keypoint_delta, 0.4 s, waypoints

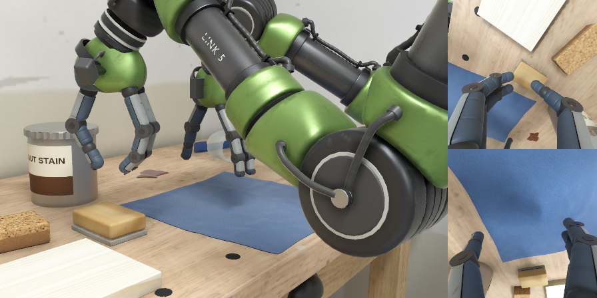R -14 172 791, 0 100 0, 67 0 -74, 126, tips 0 -75 146, 12 74 147, -12 74 147. L -140 136 611, 0 100 0, -97 0 23, 28, tips 0 23 145, 12 -22 146, -12 -22 146. Camera 247, 0 19 98, 100 -2 0

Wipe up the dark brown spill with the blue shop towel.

R495553495502502498502499498m500500500 L500501500496500501504500499t500500500i500500500m500500500
